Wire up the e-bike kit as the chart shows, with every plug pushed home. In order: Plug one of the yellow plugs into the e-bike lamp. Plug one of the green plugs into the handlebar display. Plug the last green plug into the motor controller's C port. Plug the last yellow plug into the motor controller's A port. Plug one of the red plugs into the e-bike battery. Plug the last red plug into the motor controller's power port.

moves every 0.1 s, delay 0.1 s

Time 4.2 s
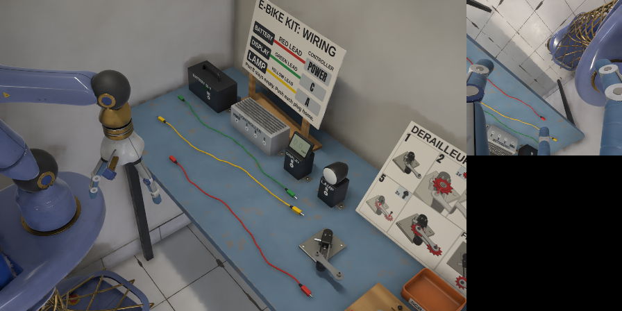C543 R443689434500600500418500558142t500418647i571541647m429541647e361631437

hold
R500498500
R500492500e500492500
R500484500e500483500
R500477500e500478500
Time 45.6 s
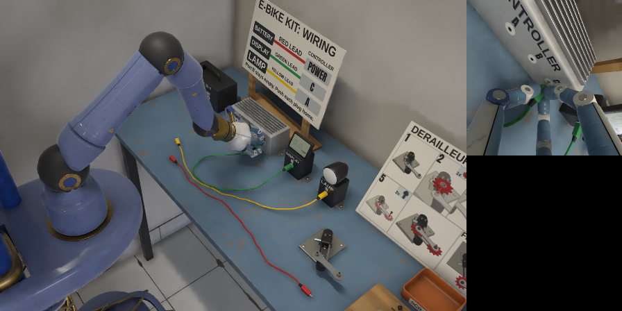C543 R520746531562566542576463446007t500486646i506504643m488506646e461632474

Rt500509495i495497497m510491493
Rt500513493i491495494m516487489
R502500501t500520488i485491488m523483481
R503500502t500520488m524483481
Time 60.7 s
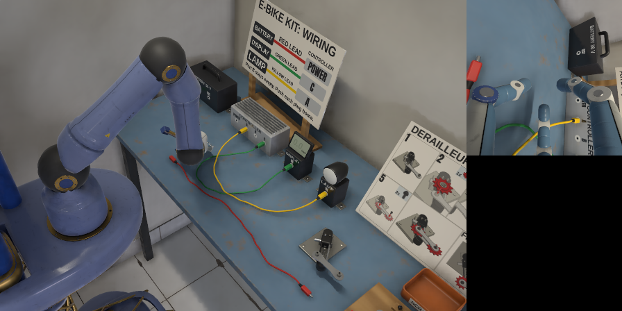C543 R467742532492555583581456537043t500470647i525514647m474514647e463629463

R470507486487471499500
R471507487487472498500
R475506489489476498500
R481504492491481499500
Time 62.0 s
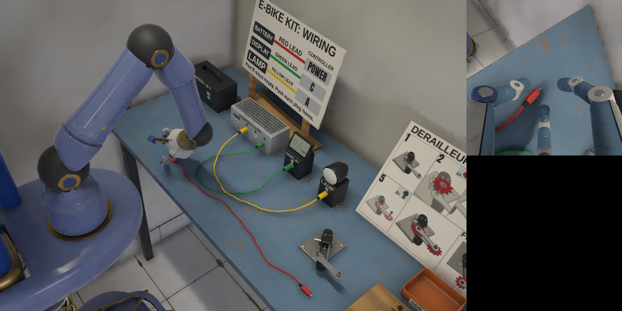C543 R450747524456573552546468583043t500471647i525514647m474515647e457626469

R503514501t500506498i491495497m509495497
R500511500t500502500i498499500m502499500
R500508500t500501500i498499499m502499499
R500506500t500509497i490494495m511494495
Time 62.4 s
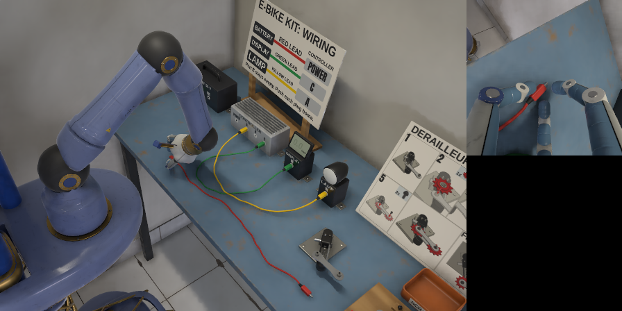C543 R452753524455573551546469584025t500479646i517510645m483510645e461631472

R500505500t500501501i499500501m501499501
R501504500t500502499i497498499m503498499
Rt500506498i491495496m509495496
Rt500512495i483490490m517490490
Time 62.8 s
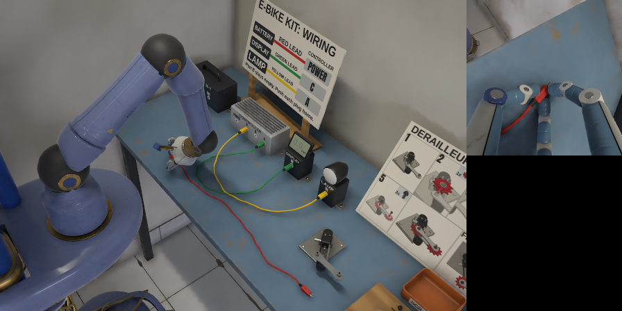C543 R452755524455573551546469584016t500484644i514508645m487508645e462632472

Rm515491491
Rt500508497i493496497m510491494
Rt500505498i498499500m507493496
Rt500502499i503501502m503494498
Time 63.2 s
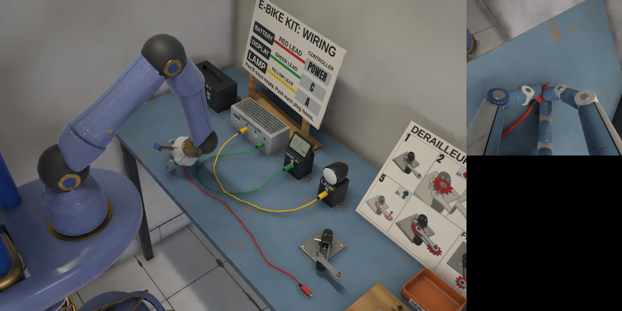C543 R452755524455573551546469583005t500487644i505503641m490508644e462632472

R499500500t500501500i505503503m501495499
Rt500505498i500500501m506492496
Rt500507496i494497496m509490493
R500497500i492495495
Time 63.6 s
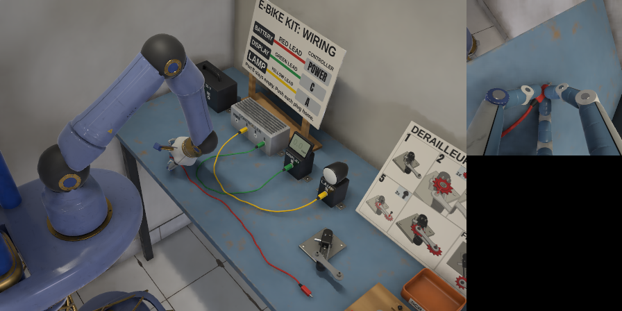C543 R452755524456573551546469583008t500487644i508505643m489508645e462632472

R500492500t500507497i495497497m508491494
R500484500t500506498i501500501m506492496
R500477500i502501503
R500480500m506492496
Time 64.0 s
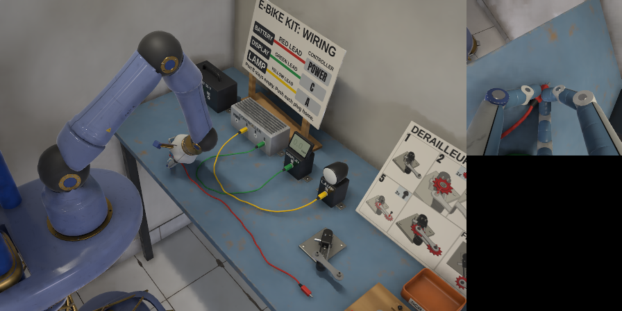C543 R452752524456573551546469583005t500486645i504502640m490507644e460629471

R499490500t500507497i501501501
Ri499500499m506491496
R500500500
hold
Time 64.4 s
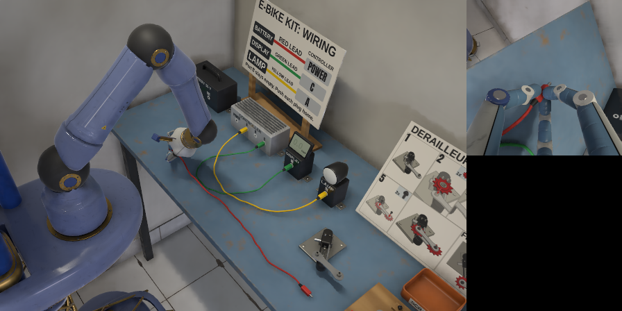C543 R452747524456573551546469583006t500487645i506503642m489507645e456625470

Rt500505498i501500500m504493497
Rt500504498i502501501m502494497
R501500500
Rm502494498
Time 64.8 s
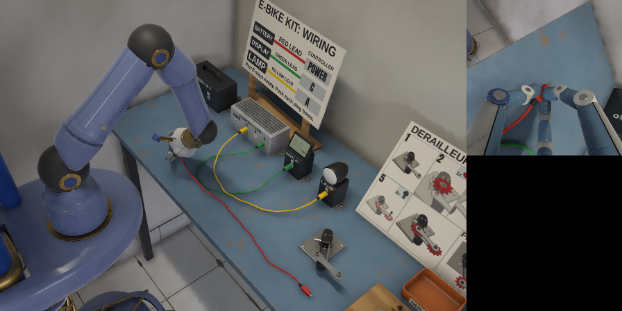C543 R452747524456573551546469583006t500486645i506503642m489507645e456625470

hold
R500499500
hold
R500496501
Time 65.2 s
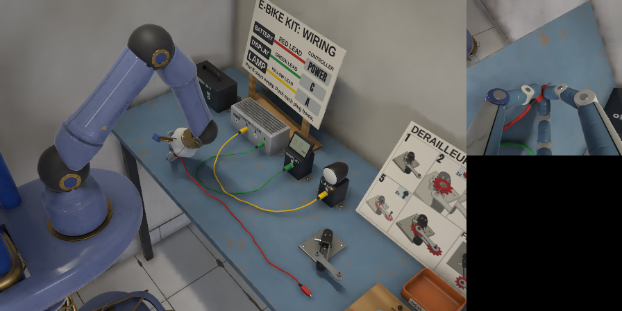C543 R452747524455573551546469583008t500487645i507504643m488507646e456626470

R500485503501502500500
R501475507503506500500
R502480516507513501500
R504491526510519502500
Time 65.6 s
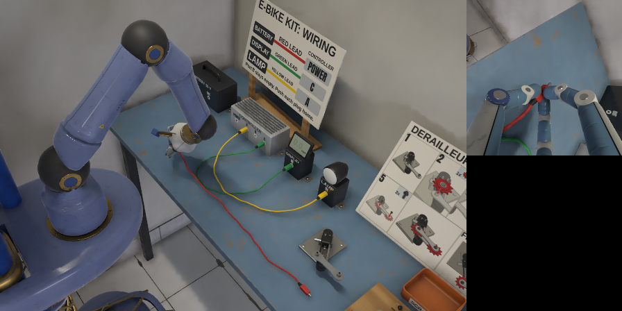C543 R453741526458572554549468581008t500487645i507504643m488507646e453622468

R505498532512523502500m505494497
R504501533512525502500t500505497i498499499m507493495
R504503533511526502500t500507497i496498498m508492495
R505503534510527502500t500508496i495497497m509491493
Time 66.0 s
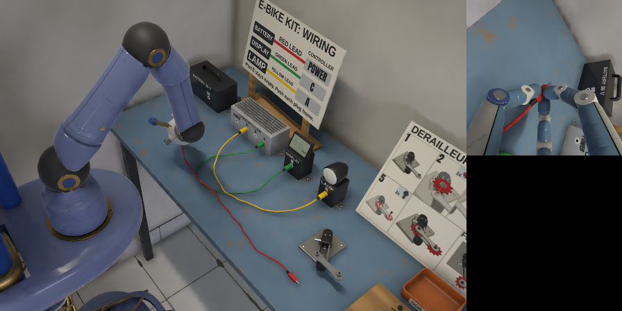C543 R455738539476561575572459556008t500487645i507504643m488507645e455623467

R506503535509528502500t500509496i495497497m510490493
R505503536506528501500t500510495i495497497m512489492
R506503538503529501500i497498498
R505502539500529502500
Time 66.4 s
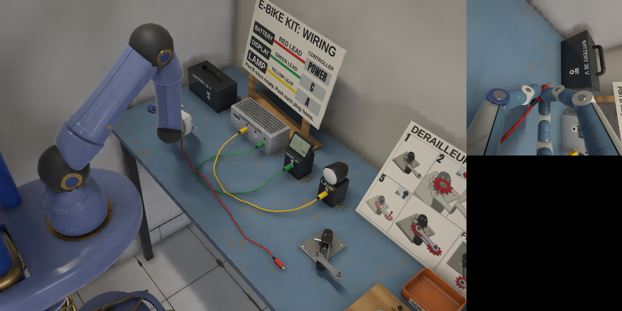C543 R458739553502552585587457524004t500487645i503502641m489507645e455628478

R504502538497529502500i498499499m511489492
R504502538495529503500
R504501538494528504500
R505501538493527504500
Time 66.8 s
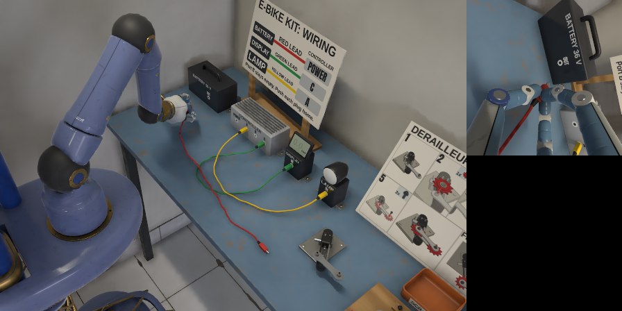C543 R462740571538555575590460484003t500487645i503501640m489507645e441630493

R506502538493526504500
R506505536494522504500i499500500m510487492
R509510528496513502500
R513513519498506501500
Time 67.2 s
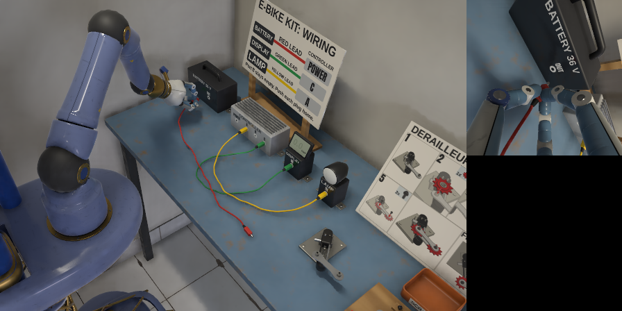C543 R465742585557564552582462456003t500487645i503501640m490507645e425635506

R510509509t499511494i500501500
hold
R500499500t500509495i503502502m508488493
Rt500507497i505504504m506489495
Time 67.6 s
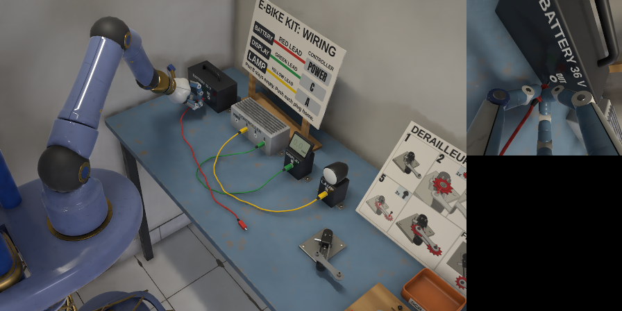C543 R469746590559566547580462453003t500487645i503502641m490507645e425641510

Ri501500500m506491495
R502501501501503498500t500504498i503501501m503494498
R503502501502505497500
R501502501502503498500
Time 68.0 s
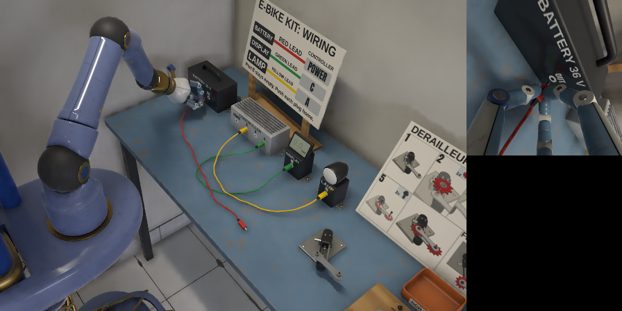C543 R469746590561564547578462451006t500487645i505503642m489507645e425642510

Rm503494497
hold
hold
R503500501
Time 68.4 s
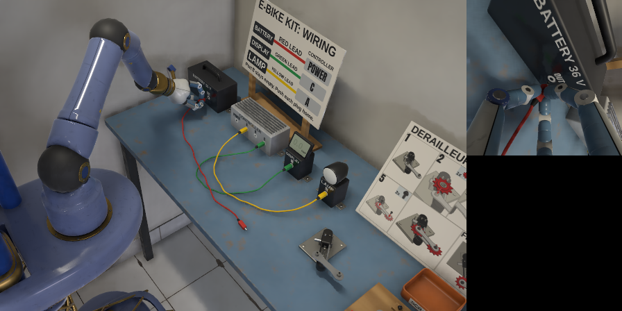C543 R470746591563563546576461448008t500487645i507504643m489508645e424643511

R506500502
R506500503
R504500503
R503500502
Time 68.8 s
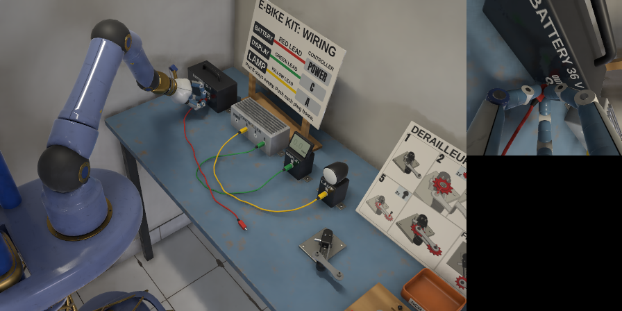C543 R472746591563563546576461448008t500487645i507504643m489508645e425644511

R503500502
Rt500505498i499500500m504493497
Rt500506497i497499499m506493496
R502500500t500507497i496498498m508492495
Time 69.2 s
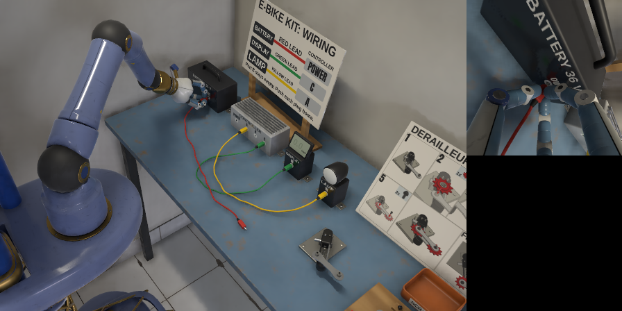C543 R472746592563563546576461448008t500487645i507504643m488507645e425644512

Rt500508496i495497497m509491494
Rt500509496i495497497m511490493
Rt500510495i495497497m512489492
Rt500514492i492495494m516486488
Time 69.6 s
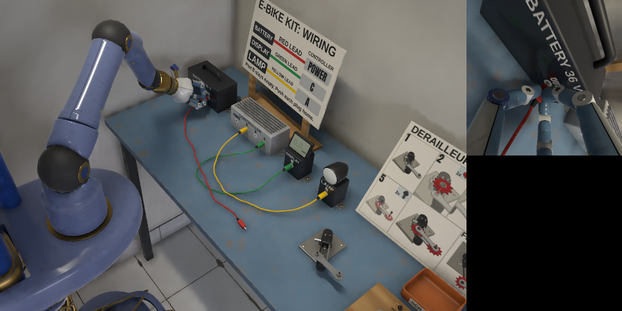C543 R472746592563563546576461448004t500487644i503502641m489507645e425644511

R502500502t499519488i486492489m522482482
R503501503t499520488
R504501503
R505502504m522482481
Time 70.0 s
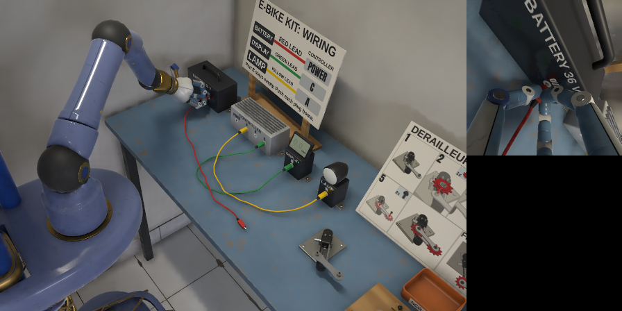C543 R472746592563562546576461448002t500488644i501501640m489507644e425644512

R507502504
R508502505
R509502505i489493492
R508502505
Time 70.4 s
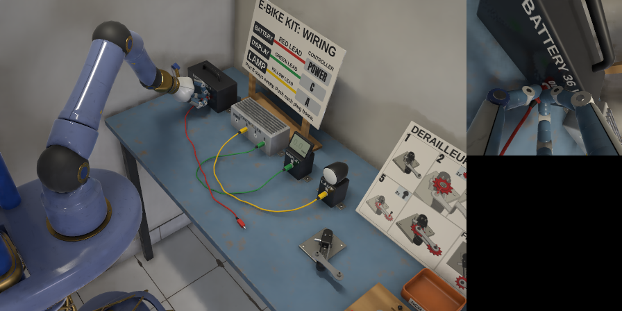C543 R473746593563563546576461448002t500488644i501501639m489506644e426645512

R509502506
R510503507t500518490i488493491m524486483
R501502500
hold
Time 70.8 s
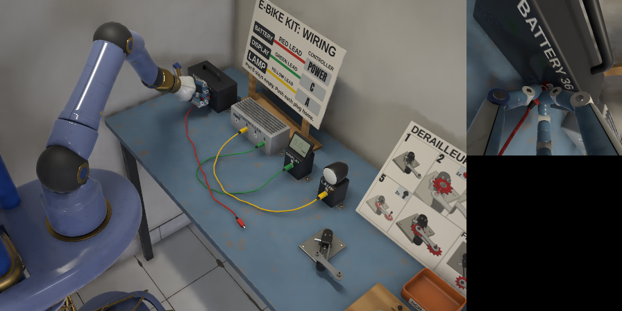C543 R474746594563563546577461448002t500488644i499500637m489506644e426646512

Rt500519489
Rm519483483
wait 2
R501502499t500518490i491495494m519485484
R499501498t500511494i498499499m511489491
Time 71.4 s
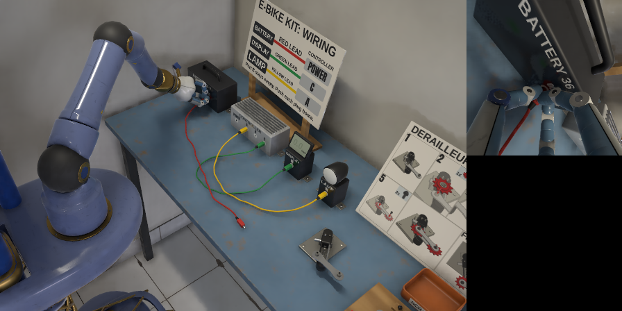C543 R474746594563563546576461448000t500488644i498499637m495510643e426645512

R497495496t500497500i512507507m495496500
R495487493500501500500t500493502i517509509m490499503
R492476487500502500500t500488502i522513509m485502503
R493472481500504500500t500494502i512508505m492501502
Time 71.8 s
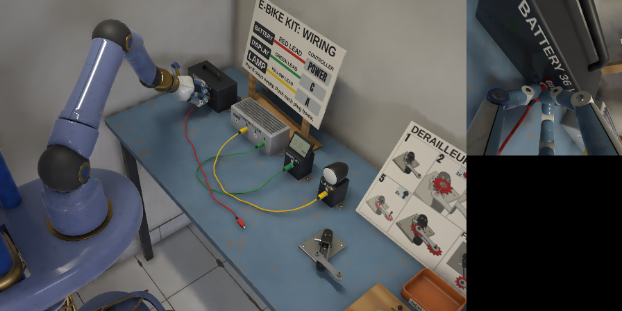C543 R473744592563562546576461448005t500486644i504502641m491509644e425643511

R501482467500511501500t500493501i510506502m491504501
R510495453500518502500t500498501i504502501m496501501
R515503446500521502500t500494500i506503500m494503500
R516505444500521502500t500498500i502501500m498501500
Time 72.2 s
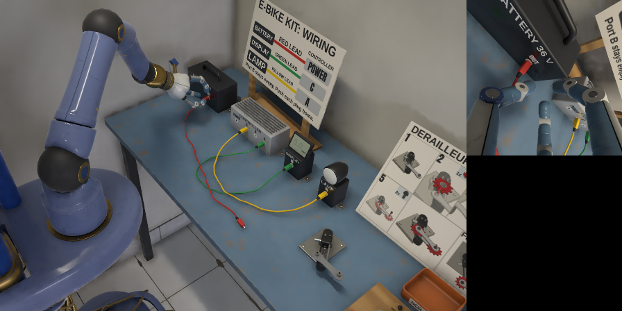C543 R473736579568563537568463437030t500477647i520511646m481512646e423633505

R516505444500521502500t500496500i504502500m496502500
R516505445500522502500t500498500
R516505445500522502500t500497500i503502500
R517506444500522502500m498501500
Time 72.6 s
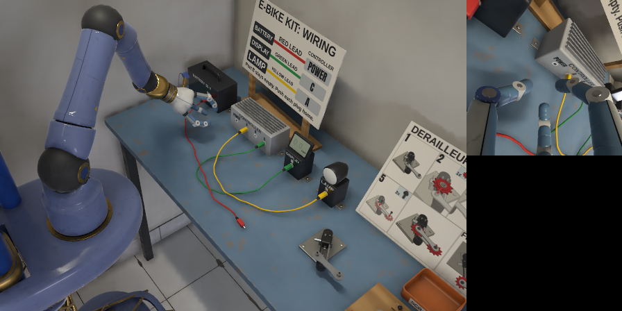C543 R480738555574565516548465419038t500473647i523513646m477514647e425629501

R517505444500522502500
R517505444500522502500t500499500i501501500
R516505444500521502500
R517505444500521502500
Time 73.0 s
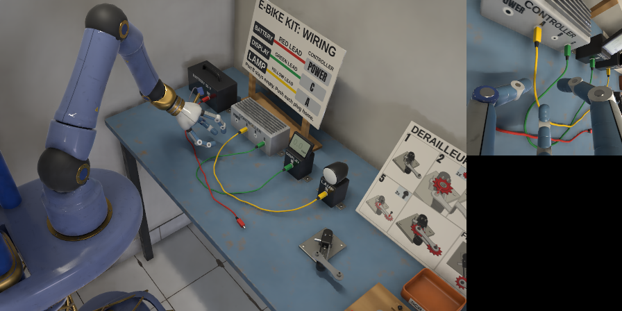C543 R487740531574567494522467408042t500471647i525515646m475515647e428627497

R517505444501522502500
R517505445501522502500
R517504445500521502500
R516504445500521502500
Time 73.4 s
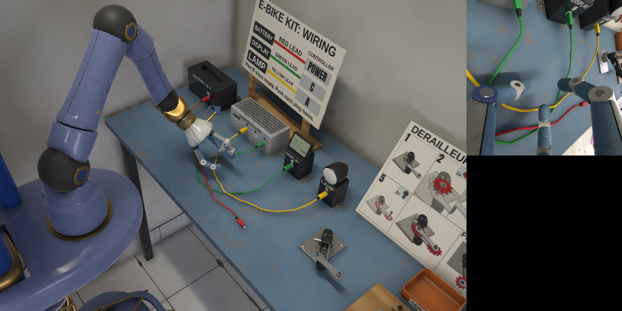C543 R494742507567569473494469405043t500471647i525515646m475515647e434626493

R517505445500521502500
R517505445500521502500
R517504445501521502500
R516504447501520502500
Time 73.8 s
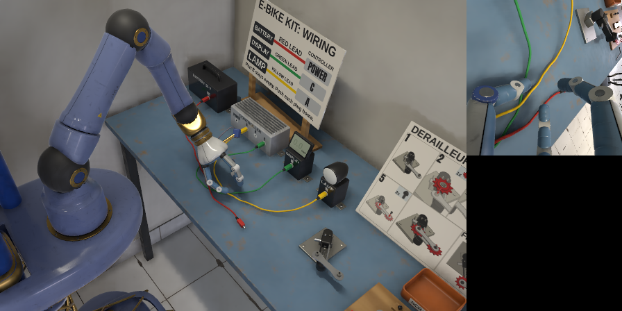C543 R501745483554571455467469411043t500471647i525515646m475515647e442626487

R514503455500516502500
R511502466500512501500
R506501482500507500500
R502500494500503500500
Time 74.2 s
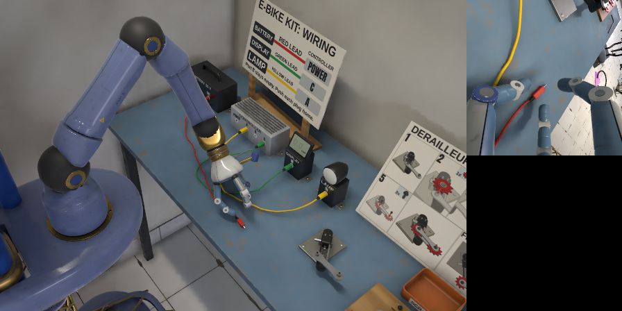C543 R507746464540573444447469421043t500471647i525515646m475515647e450627481

hold
hold
R495507498t500503500i498498500m503498500
R491514496500499500500t500508500i493496500m507496500
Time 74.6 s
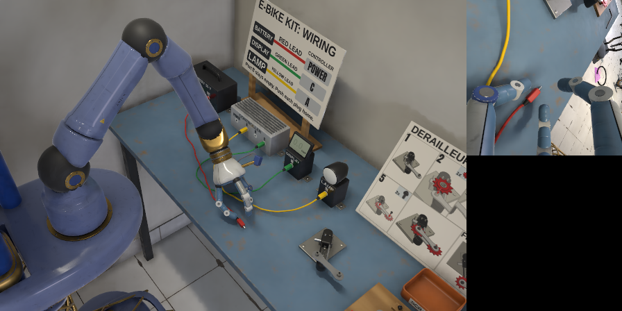C543 R507746462538573443445469423043t500471647i525515646m475515647e451627480

R493516497t500507500i495497500m505497500
R497514499t500507498i492495497m509495497
R500511500t500502500i499499500m502499500
R500508500t500504500i497498500m504498500
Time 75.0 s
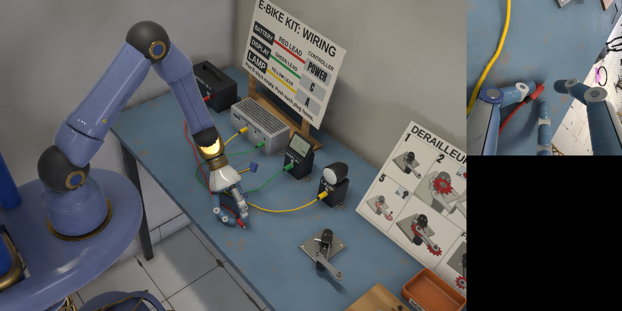C543 R505752461539573443445469422029t500478646i520512646m481511646e453631484

R500506500
R500505500i497498500
R499504500t500504499i495497498m505496498
Rt500509496i488493494m512492494
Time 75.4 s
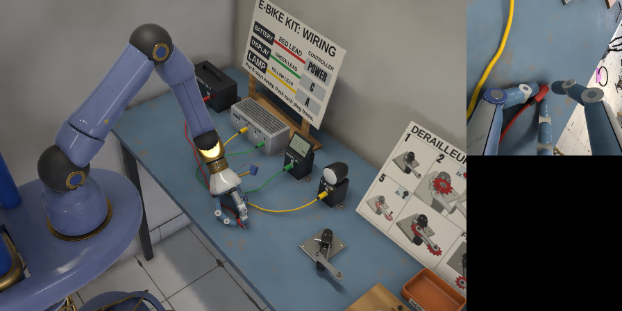C543 R505755461539573444445469422021t500483646i517510646m485510646e454633485

Rt500511495i486492492m514490492
R500501499500500501500t500505498i493496497m507495496
Rt500499501i505503503m498498500
Rt500497502i509505506m497497501
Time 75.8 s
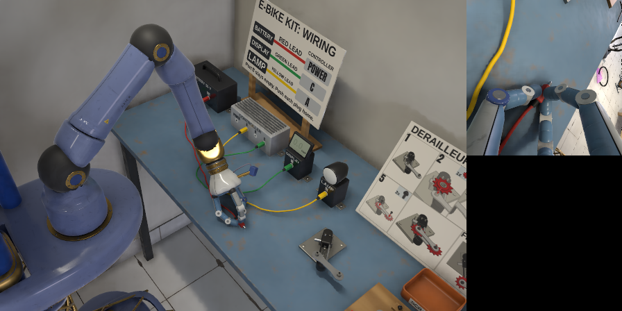C543 R505755461539573444445469422006t500487644i506503640m490509644e454633485

Ri508505504m497498501
hold
Ri501500500m500497500
Rt500502499i495497497m505494497
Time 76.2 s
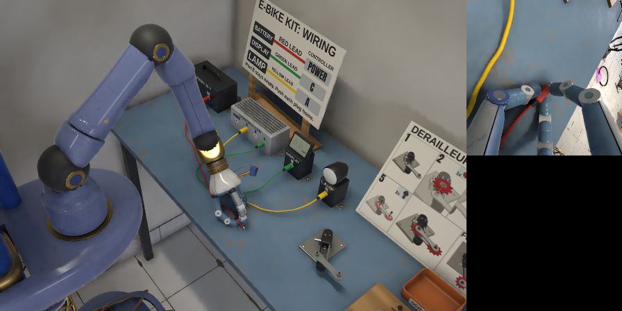C543 R505755461539573444445469422014t500487645i515508645m488509645e454633485

Rt500507497i489493494m510491493
Rt500509496i487493493m513490492
R500500500t500509496
R500495500t500509496i495498498
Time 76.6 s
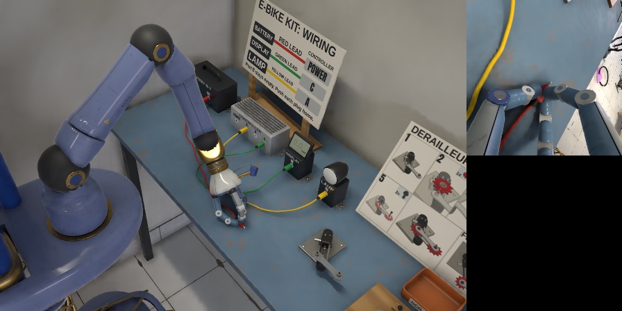C543 R505755461539573444445469422006t500487645i506503641m490508644e454633485

R500489499t500507497i499499500m509491494
R500481499t500505497i502501502m506492495
R500477500
R500483500t500506497m506491495
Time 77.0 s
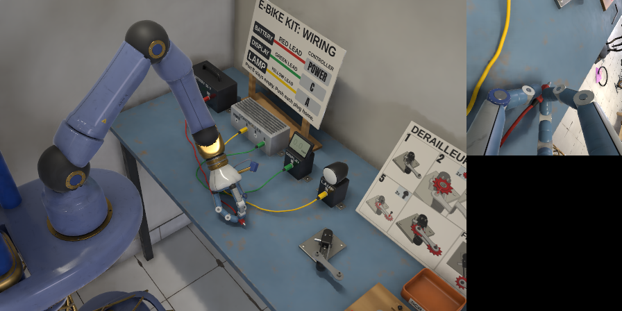C543 R505749461539573444446469422005t500487645i505503641m490508645e452630483

Rm506491496
hold
hold
Rt500504499i501501501m504493497
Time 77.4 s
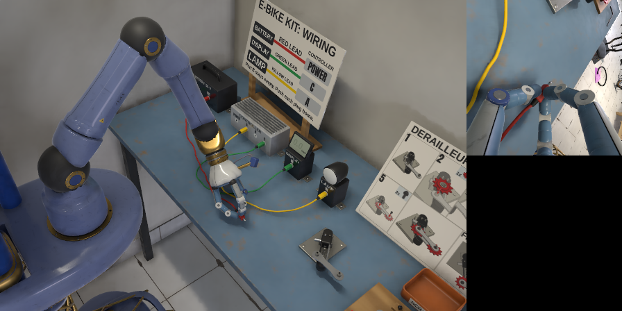C543 R505747461539573444446469422006t500487645i506503642m489508645e450627480

R500495501t500503499i503502501m502494498
R499483504500498500500
R497475512500493499500
R493481529499485499500
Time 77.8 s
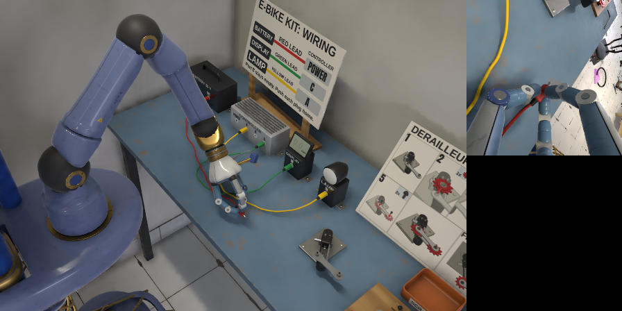C543 R505742462540573445447469421009t500486646i509505643m489507645e449624479

R491492545499477498500
R490499552499473498500
R489501553499473498500i499500500
R489503553499473498500t500506497i498499499m505494496
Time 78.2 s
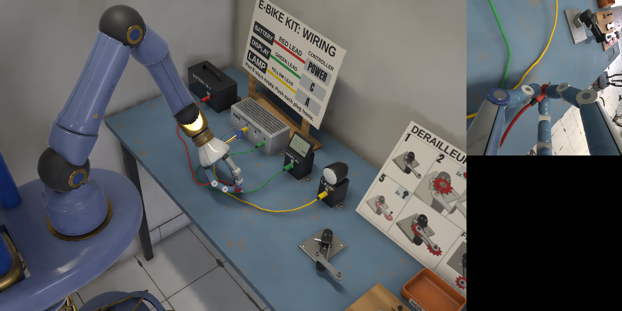C543 R501739481558571460476469408010t500486646i509505643m489507645e440620481

R490503553499472498500t500507496i496498498m507493495
R490503552499472498500t500508496i495497497m508492494
R490502552499472498500t500509496i495497497m509490494
R490502552500472498500t500510495i495497497m510489493
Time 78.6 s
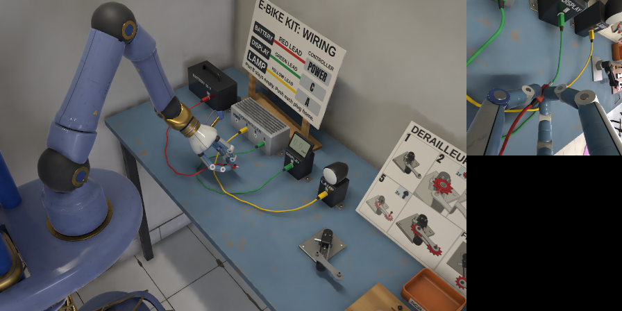C543 R497740505571569485513467407006t500487645i506503641m489508645e434621487

R491502552500472498500
R491503552499472498500i498498499m511489492
R491503553499471498500i499499500
R492502553500471498500
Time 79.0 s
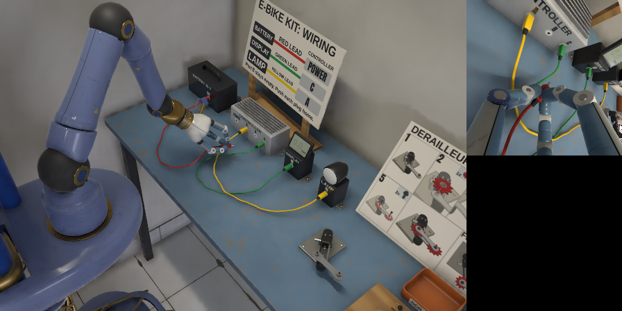C543 R493741528573567514548464420004t500487645i504502640m489507645e432623491

R493502551500472498500
R496503548500475499500m510488492
R501507542500480499500
R510511530500488499500
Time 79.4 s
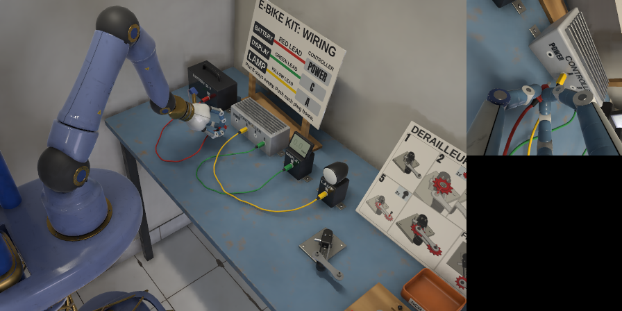C543 R490742550564565540573462443004t500487645i504502640m489507645e435627494

R514512518
R510507507501498500500
R504502501
Rt500508496i503502502m507489494
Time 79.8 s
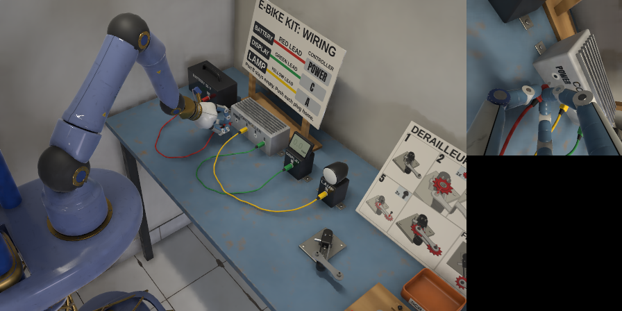C543 R493747557561565545577462449004t500487645i504502640m489507645e439632496

R501500500t500507497i505503503m505490495
R502500500
R504498502i501500500m505491496
R506497504t500504498i502501501m503494498
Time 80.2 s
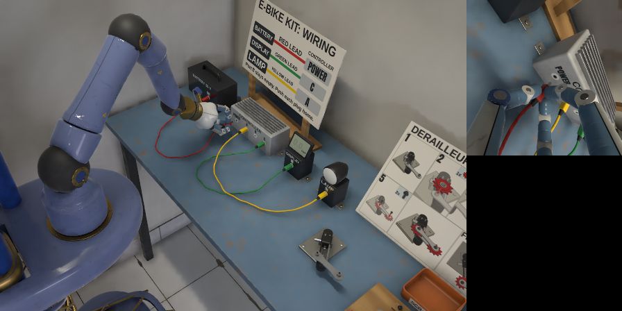C543 R494747557561565545577462449007t500487645i507504643m489507645e440633496

R507498505
R506499504
R504500503
R503500502
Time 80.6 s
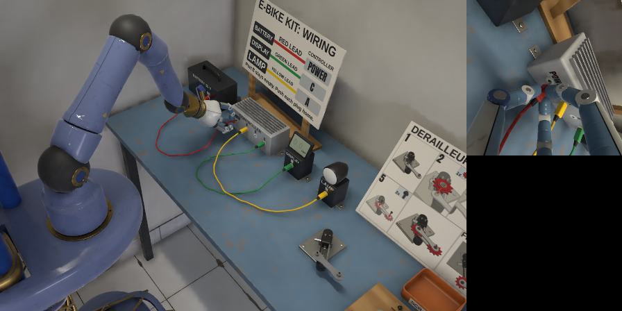C543 R496746559561565545577462449009t500487645i509505643m488507646e440633496

R503500502
R503500502
hold
Rt500506497i498499499m506494496
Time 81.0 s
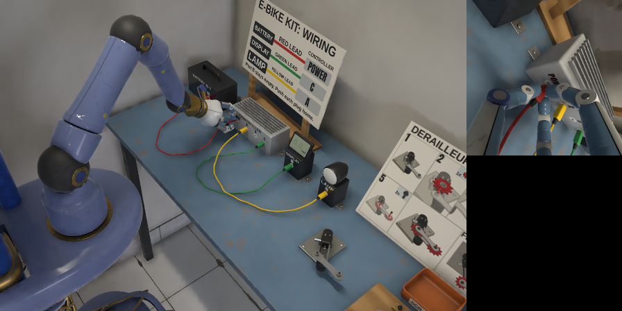C543 R497746560561565545577462449009t500486645i509505644m488507646e441634497

Rt500507497i496498498m508493495
Rt500508496i495497497m509492494
Rt500510495i494497496m511490493
R502499501t500516491i488493492m518486487
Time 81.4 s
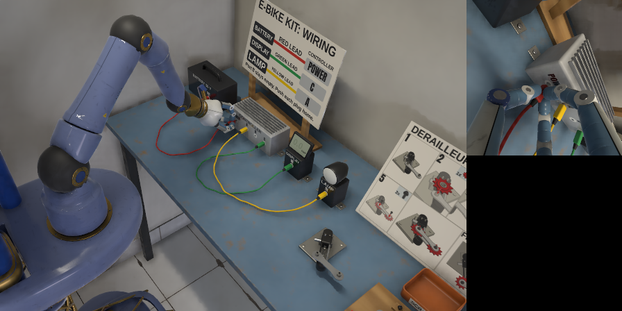C543 R497746560561565545577462449006t500487645i505503641m488507645e441634497

R503500501t500520488i486492489m523483482
R504500502t500521488i487492490m524482481
R505501503i488493491
R505501504
